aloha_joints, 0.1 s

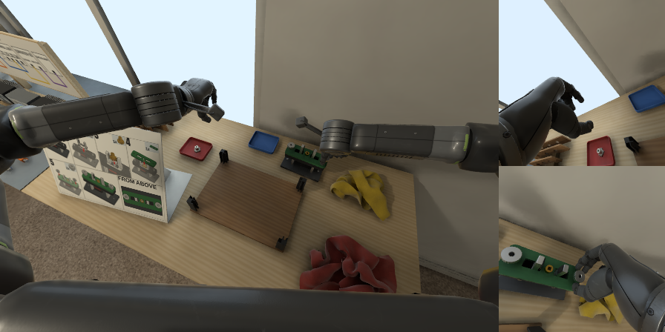R joints 85 46 -108 111 42 -85 114, 471 -242 98, 0 0 -100, 78 -62 0, 26, tips 14 26 124, 24 67 126, 6 68 126, -10 40 63, -21 39 56. L joints 82 50 -86 121 30 -65 71, 515 130 252, 36 -6 -93, -91 21 -36, 26, tips 15 -18 125, 15 -75 126, 6 -43 74, -10 -40 66, -21 -39 60. Torso joints 345. Base. Head 2 55. Camera 69 2 625, 56 2 -83, 4 -100 0
[1.436, 0.866, -1.498, 2.120, 0.528, -1.136, 1.239, 0.27, 0.015, -0.018, 0.125, 0.015, -0.075, 0.126, 0.006, -0.043, 0.074, -0.010, -0.040, 0.066, -0.021, -0.039, 0.060, 1.482, 0.794, -1.885, 1.932, 0.741, -1.477, 1.994, 0.27, 0.014, 0.026, 0.124, 0.024, 0.067, 0.126, 0.006, 0.068, 0.126, -0.010, 0.040, 0.063, -0.021, 0.039, 0.056, 0.345, 0.000, 0.000, 0.000, 0.036, 0.961]

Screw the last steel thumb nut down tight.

[1.437, 0.865, -1.499, 2.119, 0.529, -1.136, 1.239, 0.27, 0.015, -0.018, 0.125, 0.015, -0.075, 0.126, 0.006, -0.043, 0.073, -0.010, -0.040, 0.065, -0.021, -0.039, 0.060, 1.537, 0.944, -1.964, 1.994, 0.655, -1.094, 1.575, 0.28, 0.015, 0.026, 0.124, 0.024, 0.066, 0.126, 0.006, 0.067, 0.126, -0.010, 0.040, 0.066, -0.021, 0.039, 0.059, 0.345, 0.000, 0.000, 0.000, 0.036, 0.961]
